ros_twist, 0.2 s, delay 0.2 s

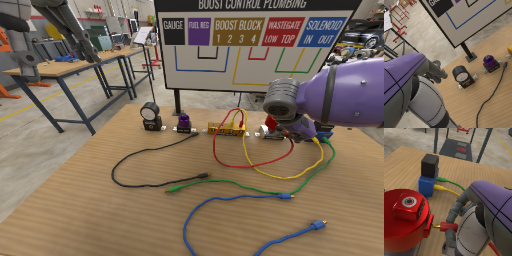R 568 -292 916, 37 -6 -93, -16 -99 0, 2, tips 13 34 106, 19 56 108, 7 46 62, -10 43 55. L 405 233 1180, 0 0 -100, -100 0 0, 96, tips 15 12 123, 21 -106 124, 4 -106 125, -13 -107 122. Base. Camera 196 9 1228, 77 8 -63, 10 -100 0

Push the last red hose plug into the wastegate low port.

right_twist: {linear: {x: 0.007, y: 0.001, z: -0.001}, angular: {x: 0.00, y: 0.00, z: 0.00}}
right_gripper: {position: 0.000}
right_thumb: {thumb_x: 0.000, thumb_y: 0.000, thumb_z: 0.000}
right_index: {index_x: 0.000, index_y: 0.000, index_z: 0.000}
right_middle: {middle_x: 0.000, middle_y: 0.000, middle_z: 0.000}
right_ring: {ring_x: 0.000, ring_y: 0.000, ring_z: 0.000}
left_twist: {linear: {x: 0.000, y: 0.000, z: 0.000}, angular: {x: 0.00, y: 0.00, z: 0.00}}
left_gripper: {position: 0.096}
left_thumb: {thumb_x: 0.000, thumb_y: 0.000, thumb_z: 0.000}
left_index: {index_x: 0.000, index_y: 0.000, index_z: 0.000}
left_middle: {middle_x: 0.000, middle_y: 0.000, middle_z: 0.000}
left_ring: {ring_x: 0.000, ring_y: 0.000, ring_z: 0.000}
cmd_vel: {linear: {x: 0.000, y: 0.000}, angular: {z: 0.00}}
